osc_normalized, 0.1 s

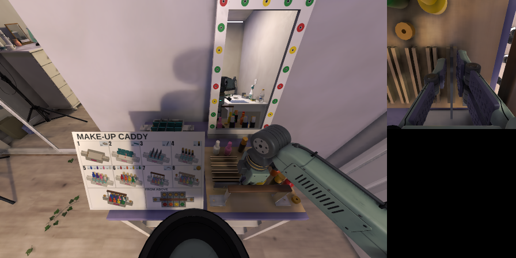R 453 -191 59, -1 0 -100, -100 0 1, 15. Base. Camera 238 0 554, 72 0 -70, 1 -100 0

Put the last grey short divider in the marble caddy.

[0.000, 0.001, -0.002, 0.001, -0.013, 0.000, 1.00, 0.000, 0.000, 0.000]
